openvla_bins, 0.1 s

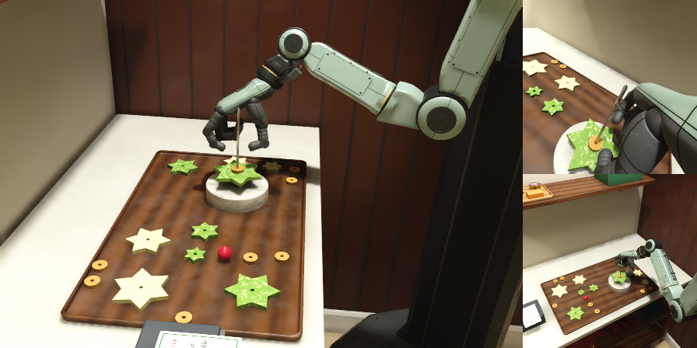R -54 -49 1173, -2 98 22, -100 0 -9, 30, tips 22 22 128, 22 90 130, 8 52 90, -13 48 79. Base. Camera 624, 4 -88 -47

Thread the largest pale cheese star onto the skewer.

128 123 125 128 128 128 67 128 128 128 128 128 128 128 128 128 128 128 128 128 128 128
